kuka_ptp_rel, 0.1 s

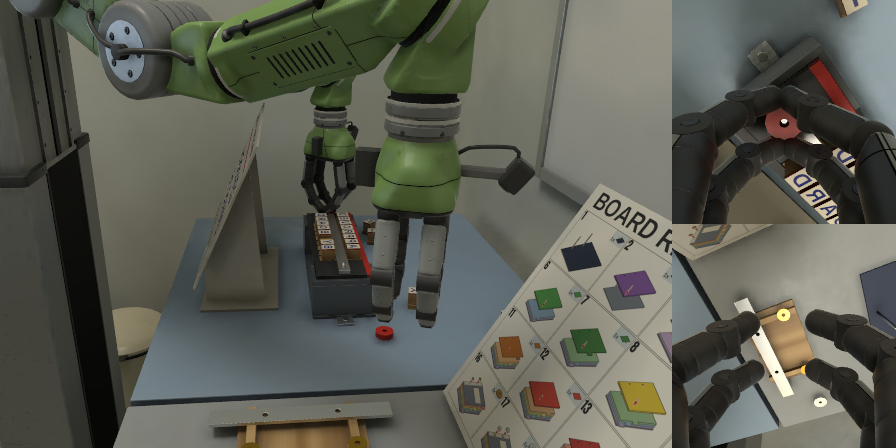R joints 39 -26 77 55 129 135 -160, 377 -442 192, 0 0 -100, -34 -94 0, 28, tips 18 -22 147, 18 21 147, -18 22 147, -18 -22 147. L joints -17 -37 55 80 41 -121 -161, 360 113 93, 0 1 -100, 77 -63 0, 0, tips 19 3 146, 18 -8 147, -18 -5 146, -18 6 146. Torso joints 815. Base. Camera 259 -884 434, 11 93 -36, 99 -11 2

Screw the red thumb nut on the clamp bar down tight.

R: GRIP(27.6)
L: PTP_REL {A1 -0.02, A2 -0.67, A3 1.38, A4 -0.83, A5 -0.07, A6 0.10, A7 8.15}
L: SET_thumb({thumb_x -0.1, thumb_y 6.4, thumb_z 0.8})
L: SET_index({index_x 0.0, index_y -7.2, index_z 2.2})
L: SET_middle({middle_x 0.0, middle_y -6.6, middle_z 1.5})
L: SET_ring({ring_x 0.0, ring_y 7.0, ring_z 1.5})
